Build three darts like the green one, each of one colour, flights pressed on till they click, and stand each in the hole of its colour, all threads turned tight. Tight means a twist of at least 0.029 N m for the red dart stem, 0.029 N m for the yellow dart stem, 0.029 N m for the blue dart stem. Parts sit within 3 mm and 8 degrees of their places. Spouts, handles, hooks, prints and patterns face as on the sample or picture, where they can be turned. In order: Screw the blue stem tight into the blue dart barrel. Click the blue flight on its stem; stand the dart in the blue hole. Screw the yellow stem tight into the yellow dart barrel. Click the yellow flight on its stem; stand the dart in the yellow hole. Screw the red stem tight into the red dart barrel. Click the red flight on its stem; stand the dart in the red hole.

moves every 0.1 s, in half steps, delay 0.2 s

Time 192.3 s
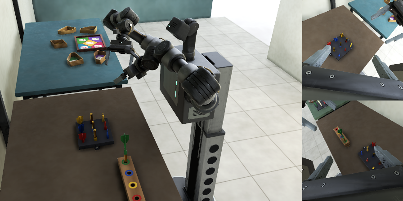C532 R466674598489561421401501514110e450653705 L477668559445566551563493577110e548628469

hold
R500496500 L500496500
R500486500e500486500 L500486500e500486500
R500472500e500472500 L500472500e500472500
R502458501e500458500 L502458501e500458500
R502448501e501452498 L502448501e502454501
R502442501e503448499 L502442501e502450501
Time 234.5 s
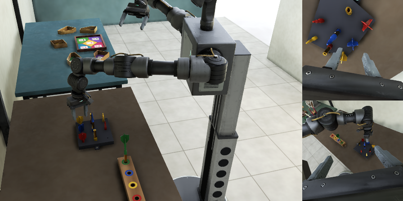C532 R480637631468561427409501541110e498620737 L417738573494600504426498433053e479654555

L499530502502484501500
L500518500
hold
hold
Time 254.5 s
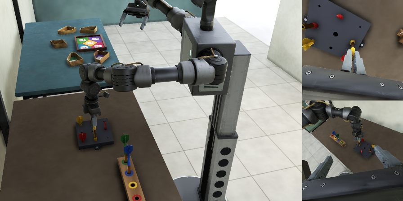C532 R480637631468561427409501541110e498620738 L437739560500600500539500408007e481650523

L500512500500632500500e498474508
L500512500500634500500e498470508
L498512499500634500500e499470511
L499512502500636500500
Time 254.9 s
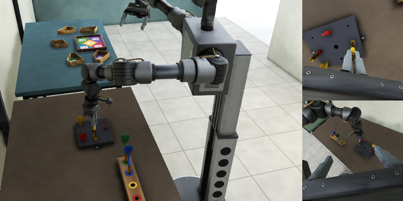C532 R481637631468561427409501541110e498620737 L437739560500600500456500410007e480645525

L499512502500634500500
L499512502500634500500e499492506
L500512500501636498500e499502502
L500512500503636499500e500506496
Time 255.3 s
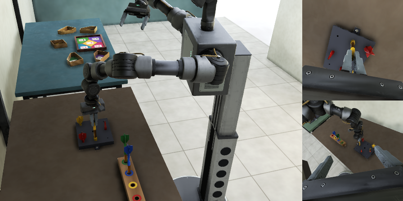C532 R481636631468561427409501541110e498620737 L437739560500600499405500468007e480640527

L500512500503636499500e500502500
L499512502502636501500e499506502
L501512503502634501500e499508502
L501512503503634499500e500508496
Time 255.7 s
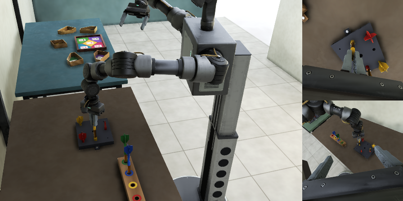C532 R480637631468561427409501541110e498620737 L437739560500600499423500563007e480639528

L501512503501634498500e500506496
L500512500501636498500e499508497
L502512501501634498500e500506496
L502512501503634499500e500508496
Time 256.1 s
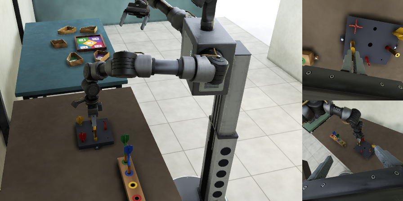C532 R480636631468561427409501541110e498620737 L437739560500600499490501599007e480639528

L502512501501636498500e500506496
L500512500501636498500e499506502
L500512500501634498500e499506502
L502512501501636498500e500510496
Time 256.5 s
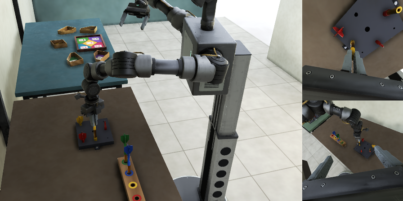C532 R480636631468561427409501541110e498620738 L437739560499600499579501562007e480639528

L502512501501636498500e499514497
L500512500501634498500e499504502
L500512500501634498500
L500512500501634498500
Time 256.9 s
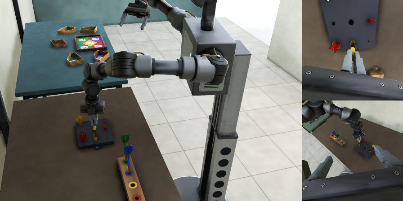C532 R480636631468561427409501541110e498620738 L437739560500600499597500476007e480639528

L500512500500626500500
L500512500500586500500
hold
hold
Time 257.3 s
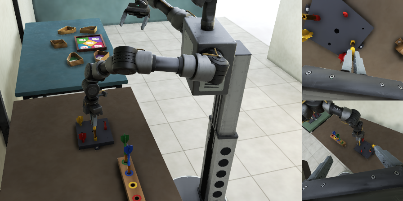C532 R481636631468561427409501541110e498620738 L437739560499600500552500415007e481634531

L501512498501502498500
hold
hold
hold
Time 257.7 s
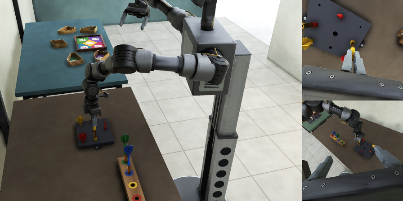C532 R480636631468561427409501541110e498620738 L437739560500600500548500413007e481634531

L500506500500500500512
L500500500500492500500
L500500500500450500500
L500496500500404500500
L502498501500374500500
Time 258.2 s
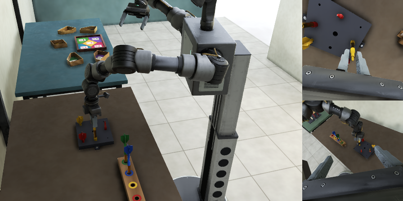C532 R480637631468561427409501541110e498620738 L437739560500600500552500415019e481634531

L500498500500366500500
L502500501500366500500
L500502500500368500500
L500500500500368500500
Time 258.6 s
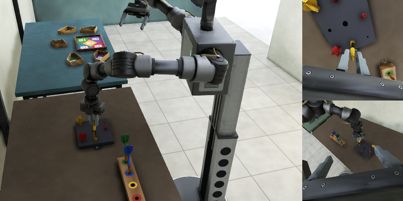C532 R480636631468561427409501541110e498620738 L437739560500600500598500480019e480639528

L500502500500368500500
L500500500500366500500
L501500498500366500500e501512494
L501500498500368500500
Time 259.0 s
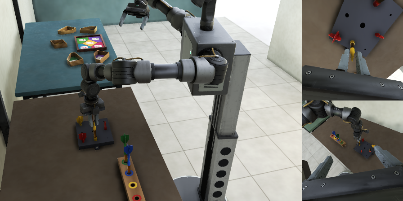C532 R480637631468561427409501541110e498620738 L437739560500600500569500573019e480647524

L500498500500368500500e499498497
L501500503500366500500e499496502
L500500500500368500500e501492503
L502502501500366500500e500498500
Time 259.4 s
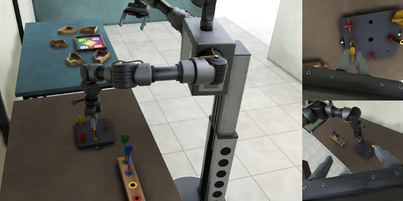C532 R480636631468561427409501541110e498619738 L437739560500600500486500599019e481647524

L500498500500366500500e500496500
L500502500500366500500
Re502498501 L500496500500368500500e499502502
L503502499501366498500e498500504
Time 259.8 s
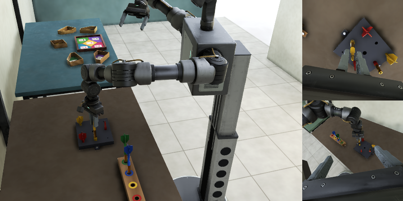C532 R480637631468561427409501541110e498620737 L437739560499600500414499551019e481647524

Re500498500 L500500500500366500500e500494504
L500500500500366500500e500502500
L502504501500366500500e500502500
L498496499500368500500e498494499
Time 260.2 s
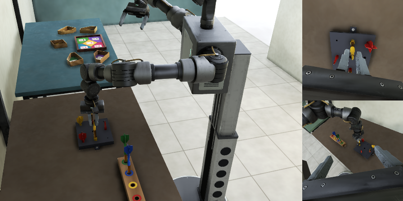C532 R480637631468561427409501541110e498620738 L437740560500600500407500464019e481648524

L501500498500368500500e500498500
L500500500500368500500e499502502
L500500500500366500500e498508499
L500498500500368500500
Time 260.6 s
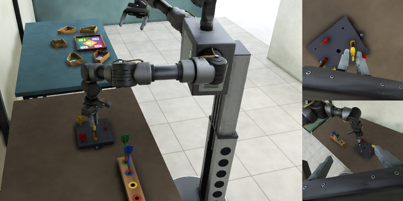C532 R480637631468561427409501541110e498620738 L437739560500600500469499405019e481647524

L503500499500374500500
L500500500500416500500
L500500500500462500500
hold
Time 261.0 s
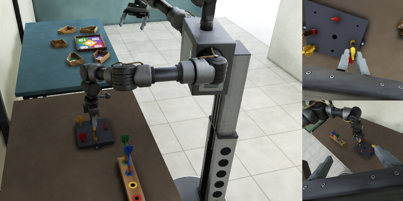C532 R480637631468561427409501541110e498620738 L437739560500600499546500411019e481651523

L502500501
hold
hold
L501500498500500500481
hold
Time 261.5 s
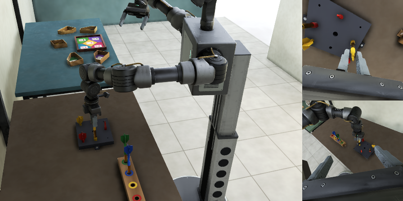C532 R480637631468561427409501541110e498620738 L437739561500600499549500413019e481651523

L500500500
hold
L500500500500504500500
L500506500502524501500e499492497
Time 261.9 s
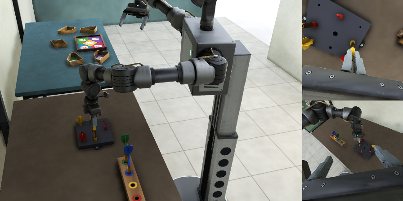C532 R480637631468561427409501541110e498620738 L437739560500600499549500413007e481651523

L500510500503550499500
L500510500501584498500
L500510500500612500500
L500510500500628500500e499478506
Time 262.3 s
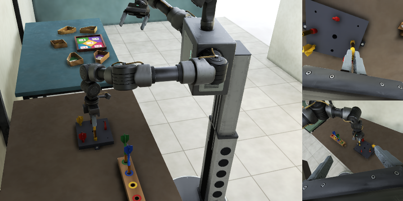C532 R481636631468561427409501541110e498620738 L437739560500600500521500402007e481649524

L500510500500632500500e499474511
L500510500501632498500e499470513
L500510500500632500500
L500510500500630500500
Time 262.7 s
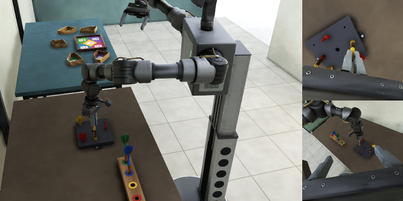C532 R480636631468561427409501541110e498620738 L437739560500600500439500421007e480643526

L500510500500630500500
L500510500501632498500e499498502
L500510500501632498500e499504502
L500510500500630500500e499504502
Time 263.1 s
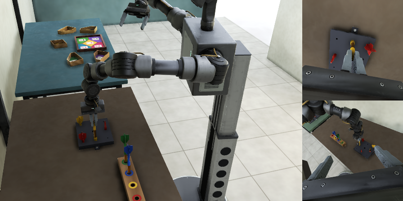C532 R480636631468561427409501541110e498620738 L437739560500600500400500496007e480639528

L502510501500632500500e499508502
L502510501500632500500e500508496
L500510500501632498500e500508496
L500510500501632498500e499504502
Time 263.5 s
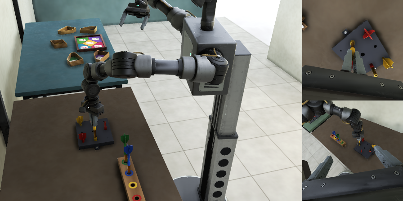C532 R480637631468561427409501541110e498620738 L437739560500600499425500566007e480639528

L500510500501630498500e499504502
L500510500500632500500e499504502
L500510500500632500500e500508496
L502510501500632500500e500508496
